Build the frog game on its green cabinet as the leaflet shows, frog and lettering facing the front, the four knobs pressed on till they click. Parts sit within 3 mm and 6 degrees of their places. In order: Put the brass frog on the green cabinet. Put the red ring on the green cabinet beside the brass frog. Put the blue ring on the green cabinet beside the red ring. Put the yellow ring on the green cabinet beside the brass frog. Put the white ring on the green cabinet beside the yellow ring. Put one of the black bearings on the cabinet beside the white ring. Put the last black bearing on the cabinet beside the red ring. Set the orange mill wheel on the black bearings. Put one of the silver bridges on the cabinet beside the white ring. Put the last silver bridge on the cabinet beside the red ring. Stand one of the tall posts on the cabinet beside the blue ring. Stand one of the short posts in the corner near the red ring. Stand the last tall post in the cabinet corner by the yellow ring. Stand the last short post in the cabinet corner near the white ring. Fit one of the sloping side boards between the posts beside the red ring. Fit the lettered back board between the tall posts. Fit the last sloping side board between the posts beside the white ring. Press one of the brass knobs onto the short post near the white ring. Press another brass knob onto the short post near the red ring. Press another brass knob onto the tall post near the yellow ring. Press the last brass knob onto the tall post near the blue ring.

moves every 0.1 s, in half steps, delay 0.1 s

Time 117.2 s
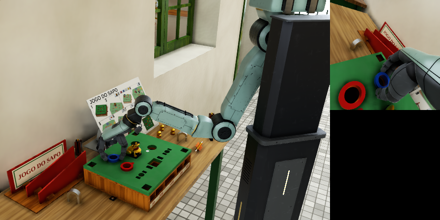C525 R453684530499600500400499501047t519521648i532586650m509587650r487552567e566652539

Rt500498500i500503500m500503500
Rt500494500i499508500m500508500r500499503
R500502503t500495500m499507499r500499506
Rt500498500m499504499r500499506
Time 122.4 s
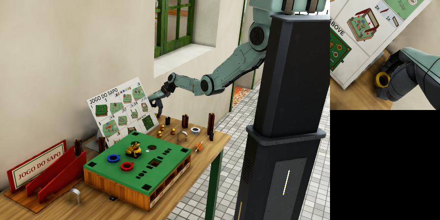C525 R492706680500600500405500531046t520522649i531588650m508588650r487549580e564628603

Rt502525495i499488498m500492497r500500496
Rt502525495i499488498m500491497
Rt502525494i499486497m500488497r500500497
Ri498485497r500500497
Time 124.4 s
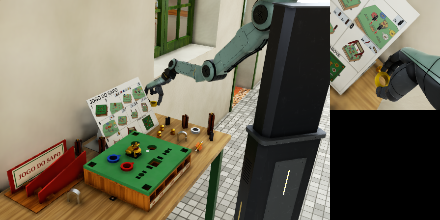C525 R492685680500600500405500531043t520525648i531586650m508587650r487551567e564610603

R500464500e501462498
R500466500e500460500
R500474500e499458502
R499486502e499470502
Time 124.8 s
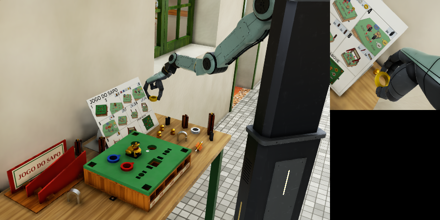C525 R492676680500600500405500531043t520525648i531586650m508587650r487551567e564601603

Re500488500
hold
hold
hold
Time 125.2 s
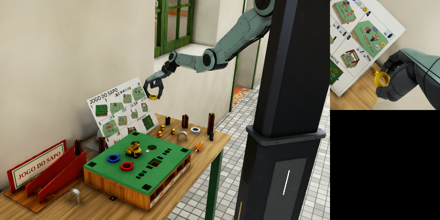C525 R492675680500600500405500531043t520525648i531586650m508587650r487551567e563597603

R501480498
R500454497
R499432492
R498422482
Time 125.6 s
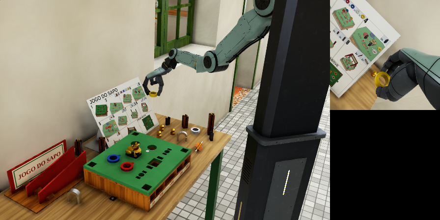C525 R492668679500600500405500531043t520525648i531586650m508587650r487551567e564599601

R493430458
R488450435
R486466416500498500500
R484484395
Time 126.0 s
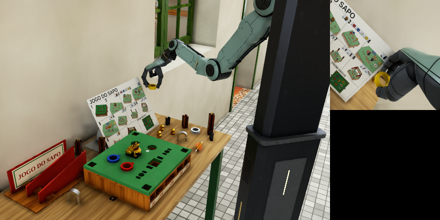C525 R490654669500600501405500531043t520525648i531586650m508587650r487551567e566606593

R482498378
R479504372
R479504372498498499500
R481504373
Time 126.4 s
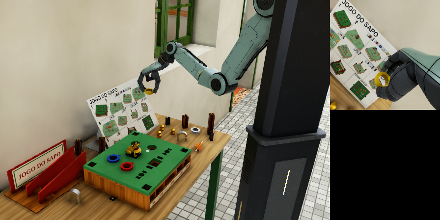C525 R486653642500600501405499530043t520525648i531586650m508587650r487551567e570616576

R481504373
R479504374
R479504374497498500500
R481502376
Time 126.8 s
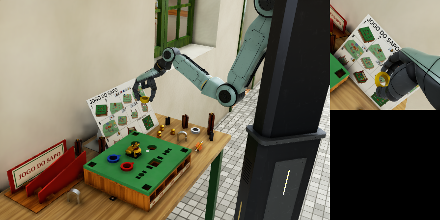C525 R482653614500600501405500530043t520525648i531586650m508587650r487551567e576622560

R481502376498498499500
R479502374
R481508376
R482520381
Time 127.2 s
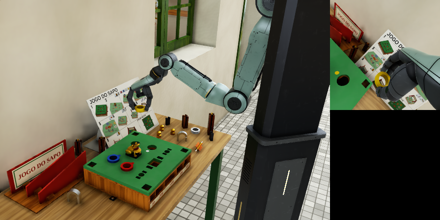C525 R477653586500600501404500529043t520525648i531586650m508587650r487551567e581625549

R484542395499498502500
R488580427
R494608461
R497602483497498500500
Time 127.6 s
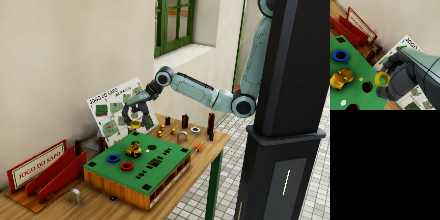C525 R474666566500600501404500528043t520525648i531586650m508587650r487551567e586626544

R501582496
R500558500
R500536503
R500516503
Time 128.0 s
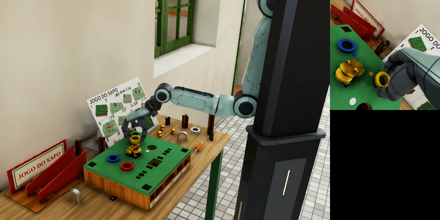C525 R474681564500600500404500527043t520525648i531586650m508587650r487551567e588626543

hold
hold
R497508500
R493512500
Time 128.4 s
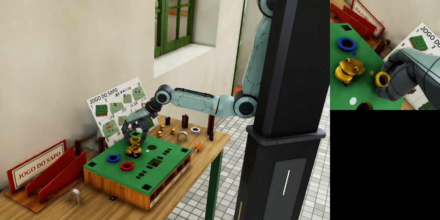C525 R474682565500600500404500527043t520525648i531586650m508587650r487551567e589626543

R501510498
R510506497
R506508505
R501506513
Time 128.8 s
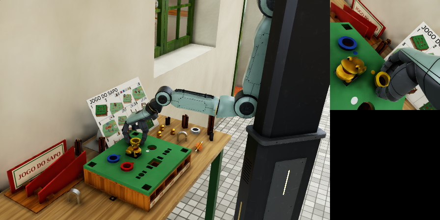C525 R474684564500600500404500527043t520524648i531586650m508586650r487551567e589626543

R498504503
R497506490t499526494m500490497r499501500
R497504490
hold
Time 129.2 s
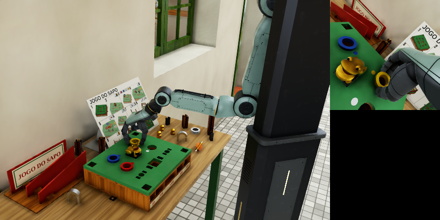C525 R474684564500600500404500527043t520524648i531586650m508586650r486551567e588626543

hold
R500504500t501513498i499493499m500494499
R501504506t501500500i500500501m500499500
Rt501499500i500501500m500501500
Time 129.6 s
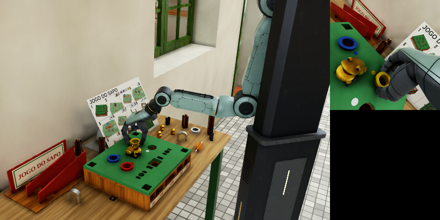C525 R474684564500600500404500527044t519524649i531586650m508587650r486552567e588626543

hold
Rt500501500i500501500m500501500
Rt499500500i500502500m500501500
Rt500496500i500506500m500506500
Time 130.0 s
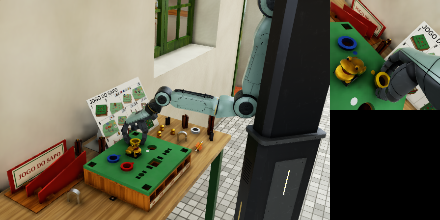C525 R474684565500600500404500527047t520522649i531587650m508588650r486552567e588626543

Rt500494500i499509500m500508500r501498505
Ri499508500r501499506
Rt500495500i499506500r500499506
R502502501i500504500m500503500r500499507
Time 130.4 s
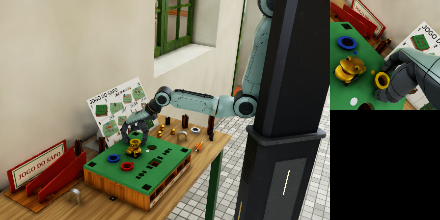C525 R474684565500600500404500527059t519517649i531595650m508595650r487550572e588626543

R503484502t500494500i500507500m500506500
R509468509500496500500t500493500i500507500m500509500r500498505
R532468531500486500500t500492500i500507500m500509500
R557480554500478500500t500493500i500505500m500507500
